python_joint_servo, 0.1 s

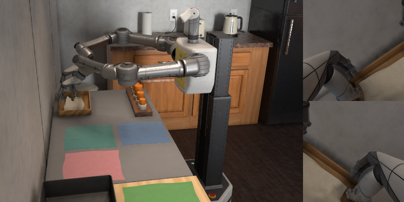R joints 81 58 -80 76 -112 51 -133, 777 -243 92, 6 0 -100, 100 0 6, 30, tips 15 27 134, 25 74 135, 7 74 136, -11 74 131. L joints 84 24 -68 62 -130 69 -121, 782 -37 92, 6 1 -100, -100 0 -6, 30, tips 15 -28 134, 25 -74 135, 6 -74 135, -11 -74 131. Torso joints 638. Base. Camera 728 1896 853, -21 -90 -38, -98 21 3
right.servo_j([1.408, 1.006, -1.399, 1.334, -1.958, 0.882, -2.329])
right.gripper.move(0.030)
right.move_thumb(0.015, 0.027, 0.134)
right.move_index(0.025, 0.074, 0.135)
right.move_middle(0.007, 0.074, 0.136)
right.move_ring(-0.011, 0.074, 0.131)
left.servo_j([1.468, 0.418, -1.193, 1.074, -2.261, 1.196, -2.105])
left.gripper.move(0.030)
left.move_thumb(0.015, -0.028, 0.134)
left.move_index(0.025, -0.074, 0.135)
left.move_middle(0.006, -0.074, 0.135)
left.move_ring(-0.011, -0.074, 0.131)
torso.move(0.638)
base.move(0.000, 0.000, 0.000)

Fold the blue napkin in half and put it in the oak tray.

right.servo_j([1.414, 1.005, -1.400, 1.346, -1.965, 0.891, -2.315])
right.gripper.move(0.039)
right.move_thumb(0.014, 0.022, 0.134)
right.move_index(0.025, 0.080, 0.135)
right.move_middle(0.007, 0.080, 0.136)
right.move_ring(-0.011, 0.081, 0.131)
left.servo_j([1.467, 0.432, -1.194, 1.098, -2.260, 1.203, -2.096])
left.gripper.move(0.040)
left.move_thumb(0.014, -0.021, 0.134)
left.move_index(0.025, -0.080, 0.135)
left.move_middle(0.006, -0.080, 0.135)
left.move_ring(-0.011, -0.081, 0.131)
